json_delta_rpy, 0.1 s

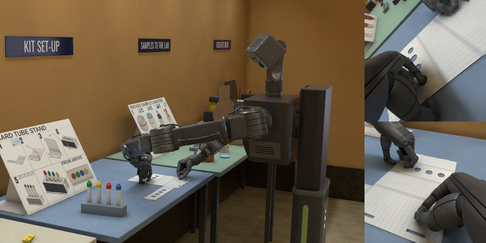R 450 -72 12, 1 59 -80, 100 0 1, 0, tips 15 35 103, 14 44 104, 5 37 57, -8 35 51, -18 34 46. L 570 32 -3, 0 -1 -100, 0 100 -1, 16, tips 14 -19 91, 14 -59 91, 5 -37 62, -8 -33 56, -18 -33 50. Base. Camera -375 1854 605, 39 -91 -16, -92 -40 2

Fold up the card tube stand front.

{"right": {"thumb": {"thumb_x": 0.1, "thumb_y": -2.2, "thumb_z": 0.8}, "index": {"index_x": -0.8, "index_y": 1.3, "index_z": 0.9}}, "left": {"grip": 0.19}}
